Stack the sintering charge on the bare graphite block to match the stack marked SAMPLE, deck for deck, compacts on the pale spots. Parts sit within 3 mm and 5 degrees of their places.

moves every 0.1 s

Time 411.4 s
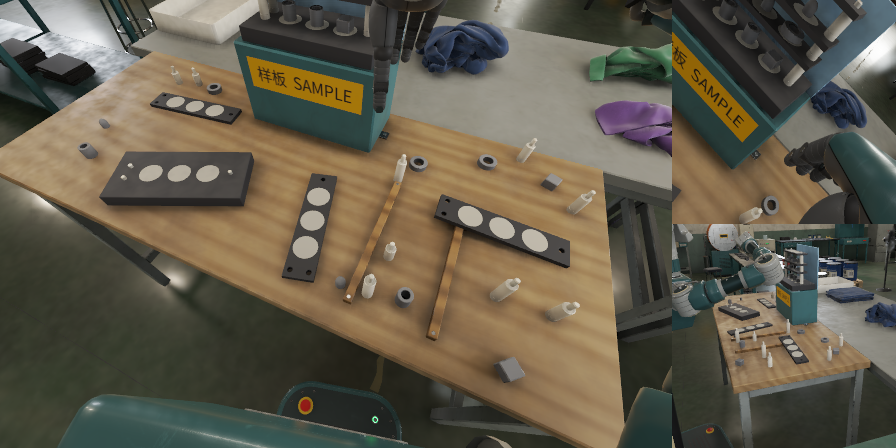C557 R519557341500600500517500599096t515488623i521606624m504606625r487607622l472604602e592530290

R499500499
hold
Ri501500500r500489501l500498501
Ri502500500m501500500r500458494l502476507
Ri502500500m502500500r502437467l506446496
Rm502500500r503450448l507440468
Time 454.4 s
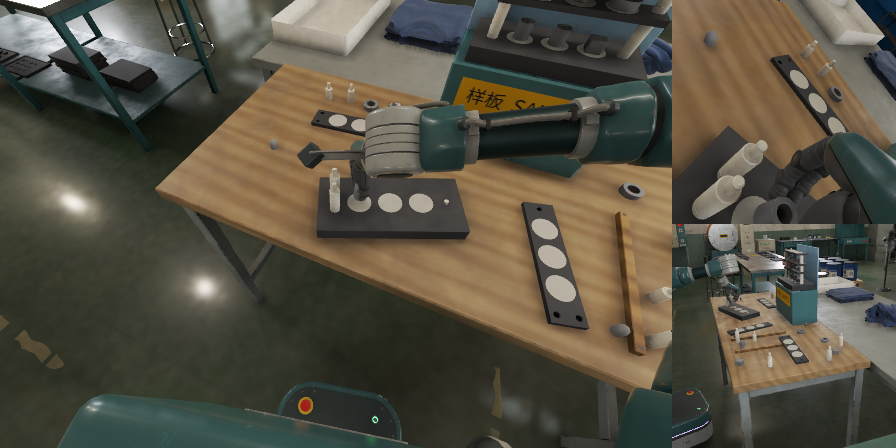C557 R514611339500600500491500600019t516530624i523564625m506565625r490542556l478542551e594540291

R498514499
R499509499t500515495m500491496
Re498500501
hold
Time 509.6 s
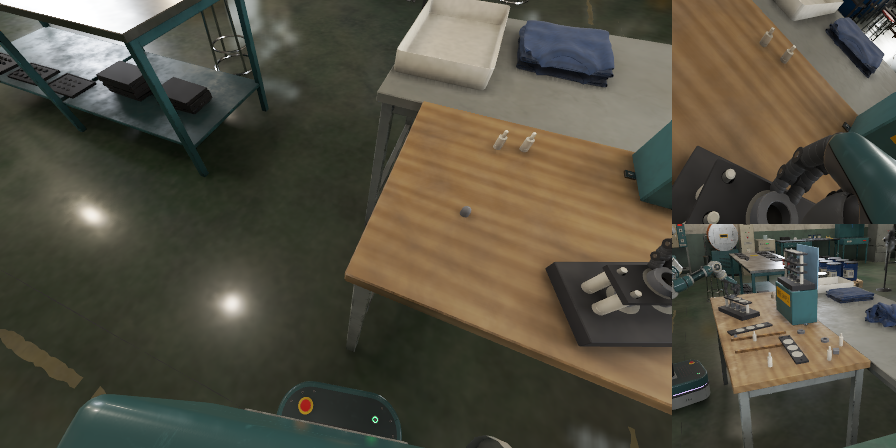C557 R625600289500600500516500599034t515521624i524570625m506570625r490542556l478541551e617576186

R499500500
hold
Rt500517496i499492498m501493498r500501500l500501500
R499500500t500506499i500497499m500497499l500501500
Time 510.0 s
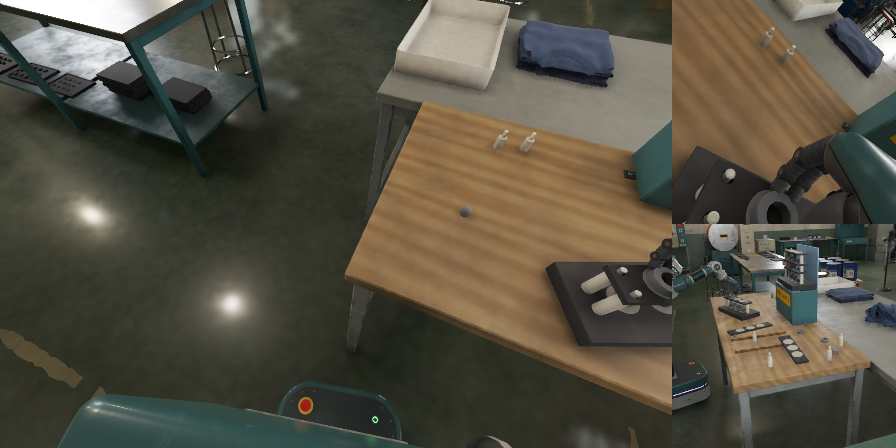C557 R625600289500600500516500599035t515521624i524570625m506570625r490542556l478542551e617576186

R499501500t500499500i500501500m500501500r500499500l500499500
Rt500499500i500501500m499501500r500499500l500499500
R499499500t500499500i500502500m500502500
Rt500498500i500503500m500502500
R498497500t500495500i500506500m500506500r500500501l501500501
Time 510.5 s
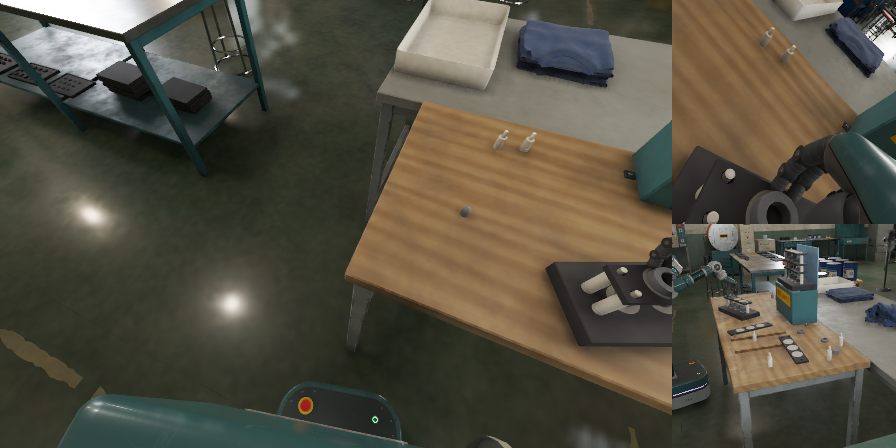C557 R625600289500600500516500599040t515518625i524573625m506573625r490541556l478541551e617576186

R497489501t500493500i500509500m500509500r500499502l501498503
R494482504t500495500r500499506l501499505e505499508
R483482515r500499504
R470489527i500501500m501501500r500500503l500500502
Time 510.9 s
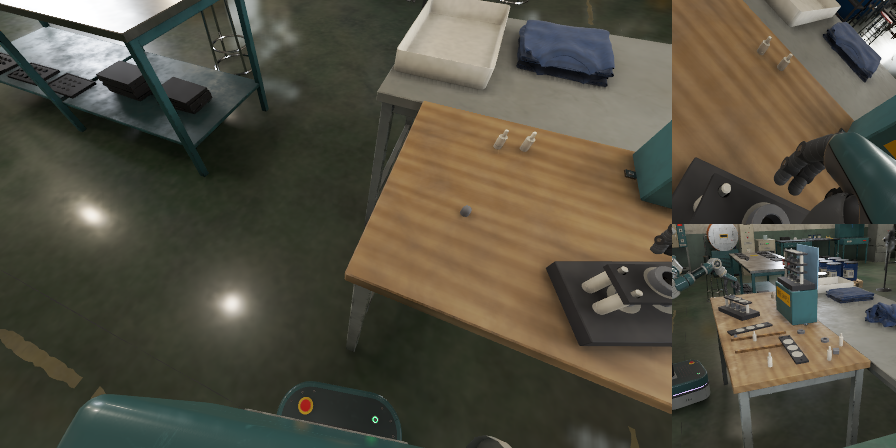C557 R622594292500600500516500599054t515512625i524581625m506581625r490540561l478540556e619574190

R461498535500500500500r500500502l500500502
R458506537r500500502
R457510538501501500500r500500502
R457513537r500500502l501500502
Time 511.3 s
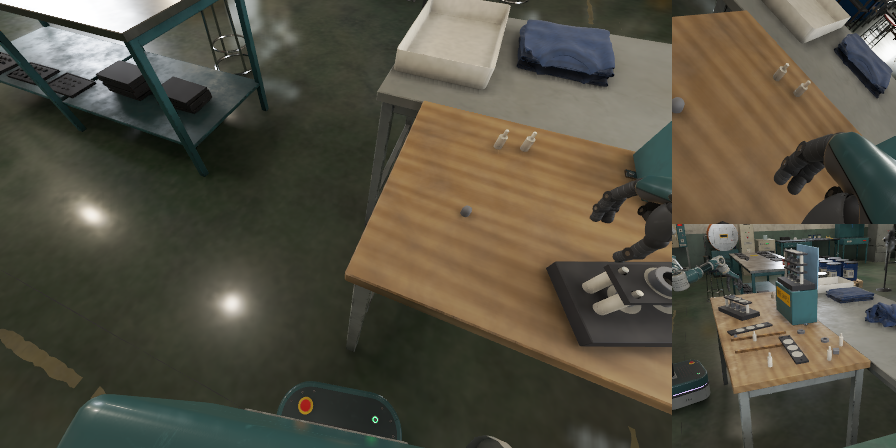C557 R605596307500600500516500599055t515512625i524581625m507581625r490540564l478539558e626563205

R458514537r500500502
R458514537r500500502
R458515537e501472556
R459517536
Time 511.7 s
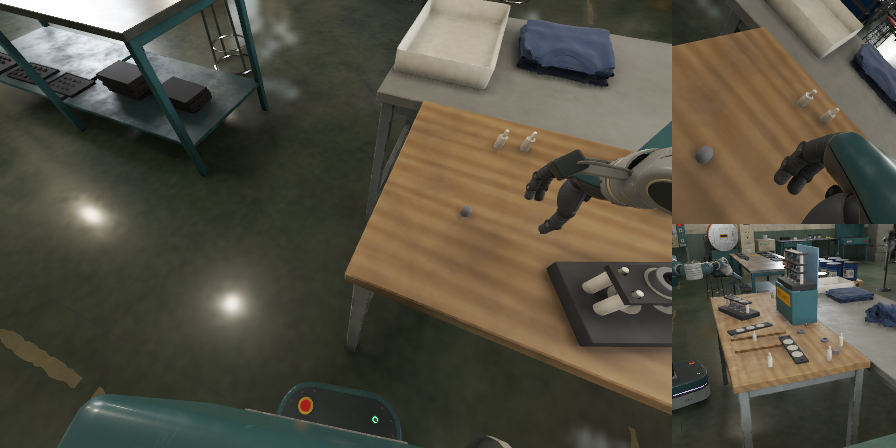C557 R587602322499600500516501599055t515512625i524581625m507581625r490540566l479539559e629551227

R461517535501501499500
R463520531
R472519524
R482516515
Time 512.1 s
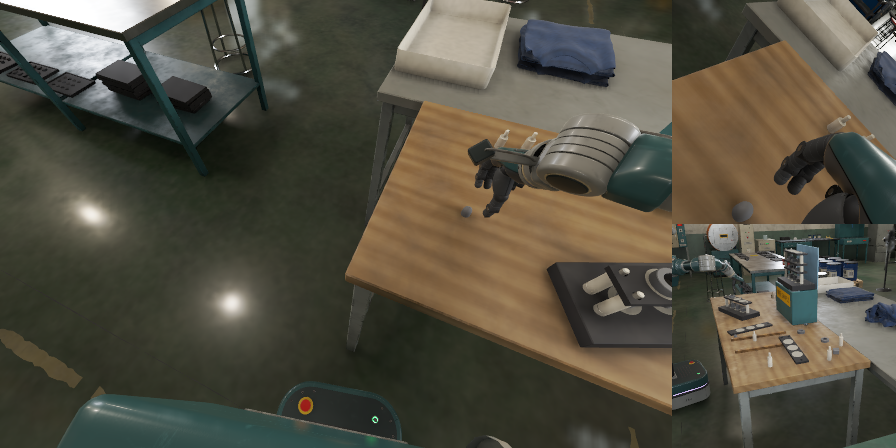C557 R573611335500600500517500599055t515512625i524581625m507581625r490540566l479539559e624545250

R492509506
R497503501
hold
hold
